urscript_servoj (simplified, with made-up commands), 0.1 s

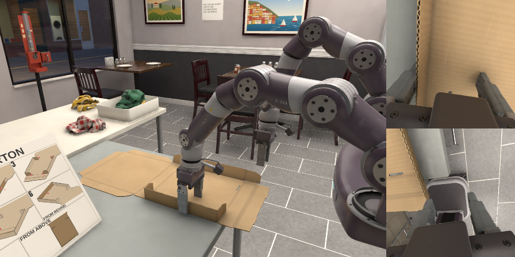R joints 6 25 28 108 26 22 -31, 394 -190 849, 1 16 -99, 1 -99 -16, 56. L joints -11 56 16 67 -4 41 15, 548 103 797, 1 5 -100, 1 -100 -5, 94. Torso joints 678. Base. Camera 172 768 1344, 45 -82 -36, -88 -48 -1
right: servoj([0.1101, 0.4283, 0.4929, 1.8875, 0.4472, 0.3794, -0.5430])
right: rq_move(102)
left: servoj([-0.1972, 0.9860, 0.2741, 1.1766, -0.0773, 0.7094, 0.2667])
left: rq_move(1)
set_torso([0.678])
set_base([0.000, 0.000, 0.0000])

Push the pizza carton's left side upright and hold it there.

right: servoj([0.1076, 0.4336, 0.4866, 1.8865, 0.4328, 0.3824, -0.5260])
left: servoj([-0.2054, 1.0031, 0.2750, 1.1655, -0.1092, 0.7083, 0.3018])
left: rq_move(0)
set_base([0.000, 0.000, -0.0001])
